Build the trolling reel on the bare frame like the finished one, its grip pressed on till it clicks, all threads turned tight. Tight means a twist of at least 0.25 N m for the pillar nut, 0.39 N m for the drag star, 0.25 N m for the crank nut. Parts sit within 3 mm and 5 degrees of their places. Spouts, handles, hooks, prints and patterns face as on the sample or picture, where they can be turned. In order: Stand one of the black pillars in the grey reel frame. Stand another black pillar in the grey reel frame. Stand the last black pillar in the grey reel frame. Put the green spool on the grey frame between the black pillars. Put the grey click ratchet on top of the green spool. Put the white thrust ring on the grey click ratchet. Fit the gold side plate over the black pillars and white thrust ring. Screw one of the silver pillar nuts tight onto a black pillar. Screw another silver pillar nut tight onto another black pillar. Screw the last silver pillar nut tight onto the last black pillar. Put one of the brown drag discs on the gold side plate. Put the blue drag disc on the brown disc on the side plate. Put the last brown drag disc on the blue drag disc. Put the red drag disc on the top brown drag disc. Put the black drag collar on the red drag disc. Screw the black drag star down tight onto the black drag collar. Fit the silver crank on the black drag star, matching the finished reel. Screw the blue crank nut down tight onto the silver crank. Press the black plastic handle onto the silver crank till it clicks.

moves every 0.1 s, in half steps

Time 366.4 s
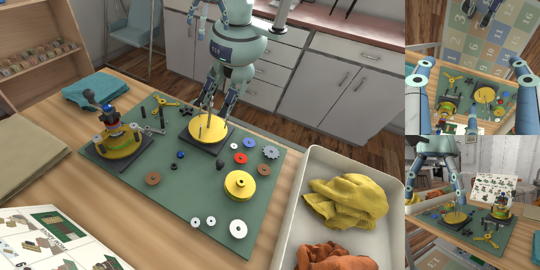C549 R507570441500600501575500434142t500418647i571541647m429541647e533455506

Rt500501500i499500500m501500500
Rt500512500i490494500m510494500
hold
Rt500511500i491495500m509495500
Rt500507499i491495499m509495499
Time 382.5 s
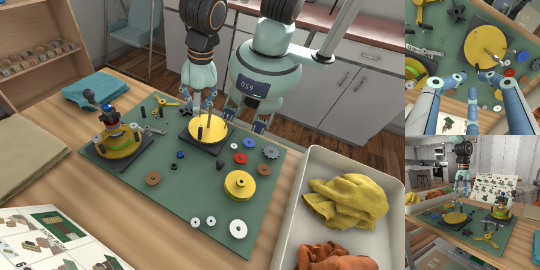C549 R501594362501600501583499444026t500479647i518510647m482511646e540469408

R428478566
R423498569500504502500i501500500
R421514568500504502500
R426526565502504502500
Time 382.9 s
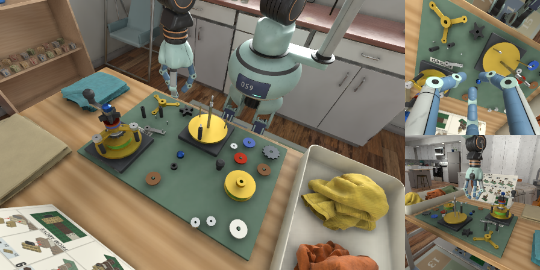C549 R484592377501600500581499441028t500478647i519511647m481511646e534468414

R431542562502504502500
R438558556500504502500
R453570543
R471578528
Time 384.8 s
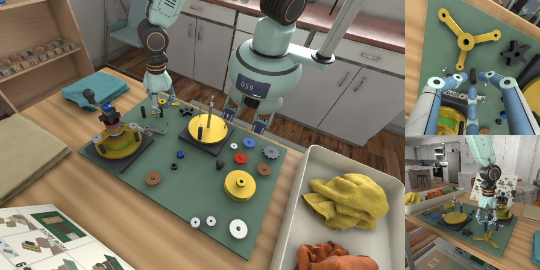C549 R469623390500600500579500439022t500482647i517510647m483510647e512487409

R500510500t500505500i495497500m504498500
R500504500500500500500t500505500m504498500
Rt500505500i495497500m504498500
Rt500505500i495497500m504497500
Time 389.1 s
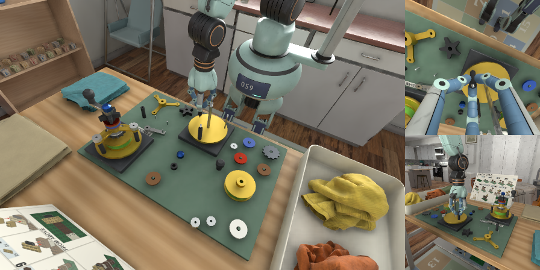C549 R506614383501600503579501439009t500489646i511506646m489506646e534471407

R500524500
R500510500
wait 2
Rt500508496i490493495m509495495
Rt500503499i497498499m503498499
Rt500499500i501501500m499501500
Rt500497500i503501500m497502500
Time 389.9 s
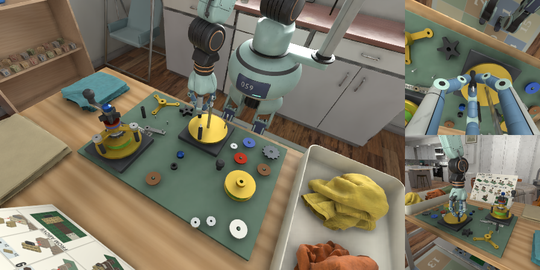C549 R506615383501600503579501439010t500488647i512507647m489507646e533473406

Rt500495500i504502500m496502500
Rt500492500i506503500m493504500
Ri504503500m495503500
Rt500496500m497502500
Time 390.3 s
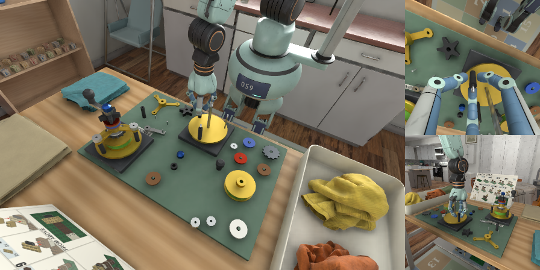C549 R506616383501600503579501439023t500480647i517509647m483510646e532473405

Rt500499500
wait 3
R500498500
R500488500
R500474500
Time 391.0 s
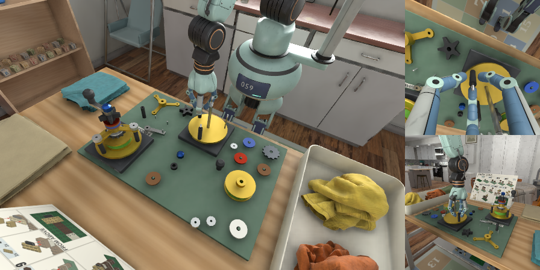C549 R506614383501600503579501439025t500479647i518510647m482510646e533473406

R500452500
R496436501
R477442503
R456462504t500499500i501501500m499501501
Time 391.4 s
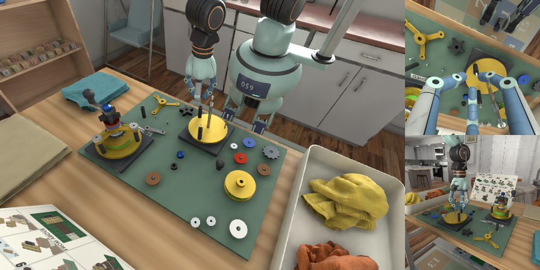C549 R503602384501600502579501439025t500479647i518510647m482510646e539467413

R429488506500500500500
R408506508
R402516509
R401520511498500502500
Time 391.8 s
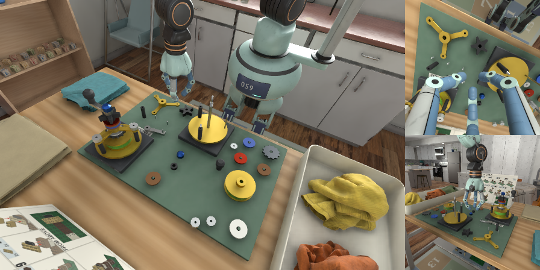C549 R483603385501600502579500439028t500478647i519511647m481511647e530471413

R401522511
R401522511
R401522511
R410522508498500502500
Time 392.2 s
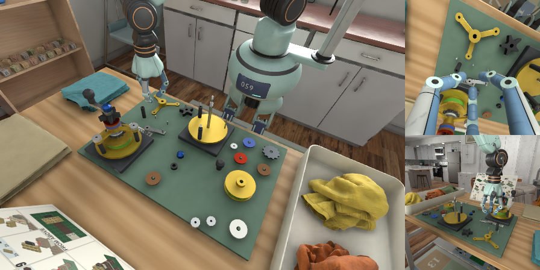C549 R461608388501600501579500439028t500478647i519511647m481511647e516481412

R433526507
R456528504
R479526501
R494524501
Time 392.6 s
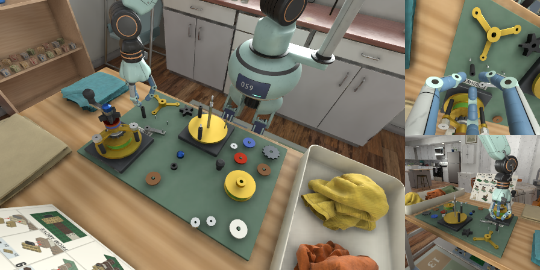C549 R453614388501600500579499439028t500478647i519511647m481511647e509488412

R500516500
R500506500500500502500
hold
R502498500
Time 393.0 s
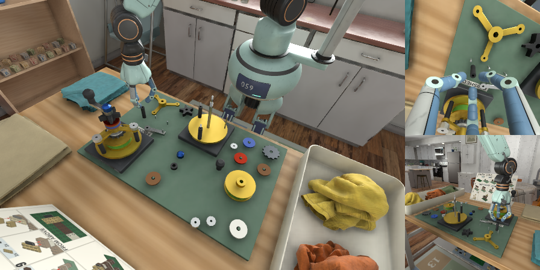C549 R453616388500600500579500439028t500478647i519511647m481511647e508489412

hold
hold
R500510498
R500518498
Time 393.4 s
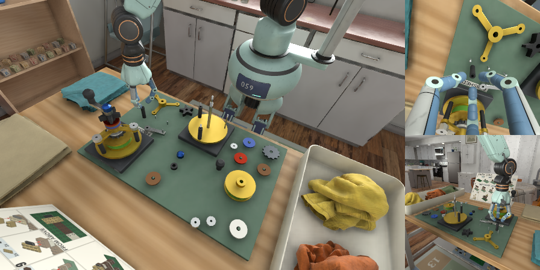C549 R453617388500600500579500439028t500478647i519511647m481511647e508489411

R500530498
R498536498t500505500i496497500m505497500
R500530498
R500520500t500505500i496497500m505497500
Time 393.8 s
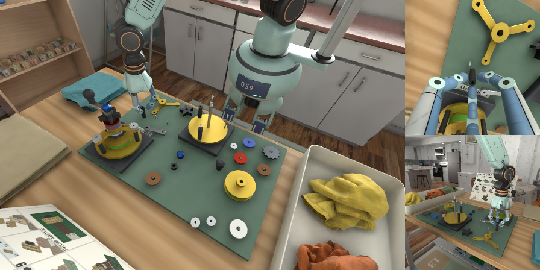C549 R453623388500600500579500439022t500482647i517509647m484510647e505494410

R500510500t500505500i495497500m505497500
Rt500505500i495498500m505497500
Rt500505500i495498500m505497500
R500500500t500505500i495497500m506496499
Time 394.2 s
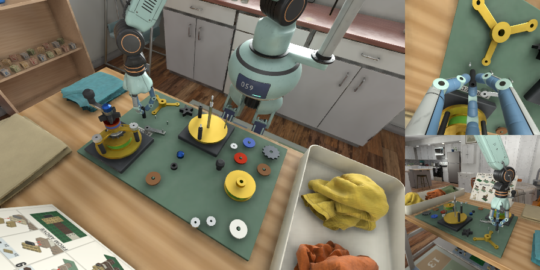C549 R453624388500600500579500439012t500487647i512507648m488507648e505494410

Rt500504498i495497497m506496496
Rt500507496i489494493m511493493
Rt500511493i485491490m515491490
Ri486492491m514493491
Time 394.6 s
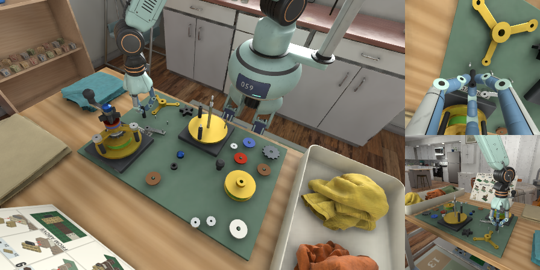C549 R453624388500600500579500439009t500488646i511506646m489505647e505494410

R500498500i488492492
R500488500t500510495
R500474500
R502450500
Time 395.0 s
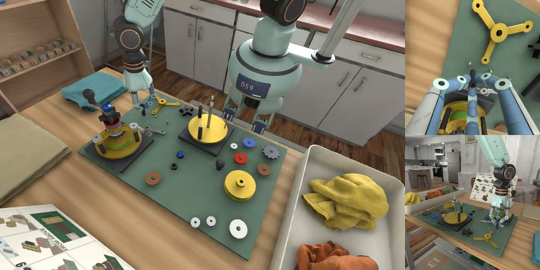C549 R453620388500600500579500439009t500488646i511506646m490506646e506493410

R508428502
R521416505
R536414506
R560426507
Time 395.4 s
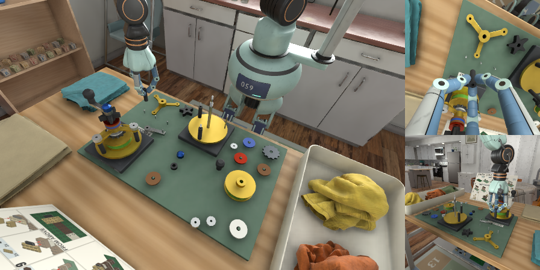C549 R459602389500600500579500439009t500488646i511506646m490506646e515481414

R580444510
R590462508
R595472505
R597476499
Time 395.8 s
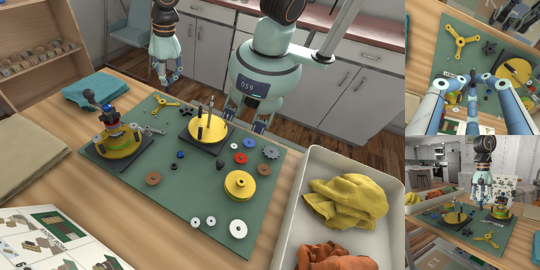C549 R479594390499600500579500439009t500488646i511506646m490506646e530468418

R596478493
R594476484
R596474476
R593476470
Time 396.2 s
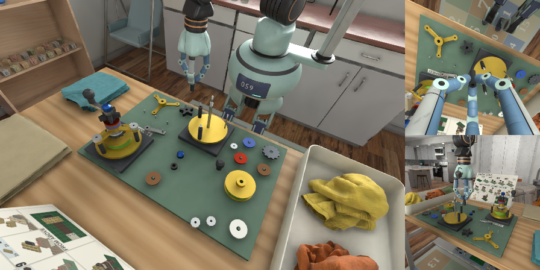C549 R500588387499600500579501439009t500488646i511506646m490506646e545461422

R588476463
R586476454
R583478449
R580490446
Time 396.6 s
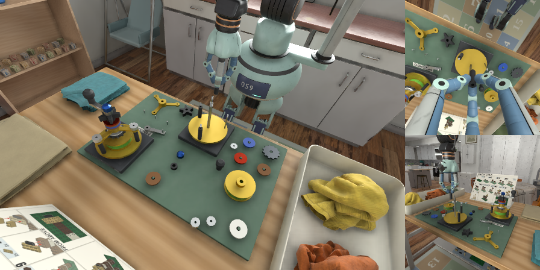C549 R519583377499600500579501439009t500488646i511506646m490506646e555457424

R568508452
R547532465
R528548478
R513544489
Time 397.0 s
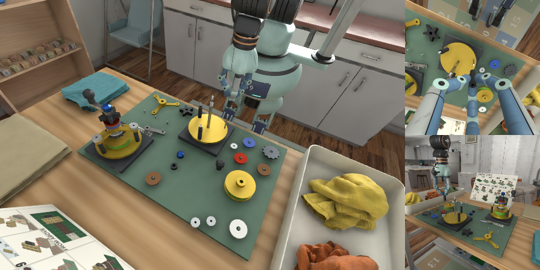C549 R528591370500600501579501439009t500488646i511506646m490506646e555459419

R505532497
R500516502
hold
R500500500
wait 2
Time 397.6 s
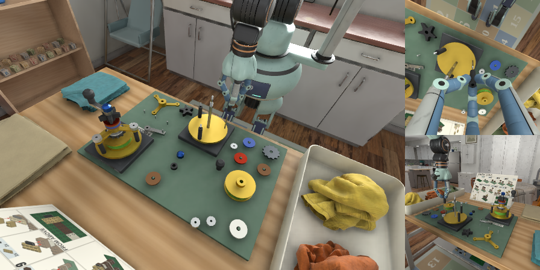C549 R528594370500600500579500439009t500488646i511506646m490506646e553461415

hold
hold
R500512500
R500522500
R500524500502500502500
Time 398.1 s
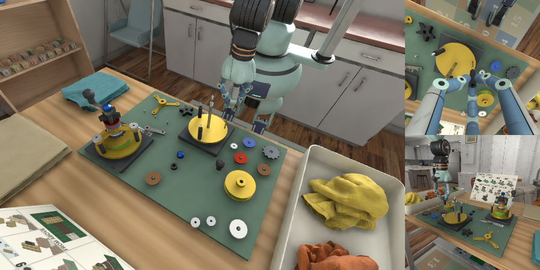C549 R528597370500600500579500439009t500488646i511506646m490506646e552462414

R500522500
R500520500500500500500i488491493m513494493
R500522500
R500536500
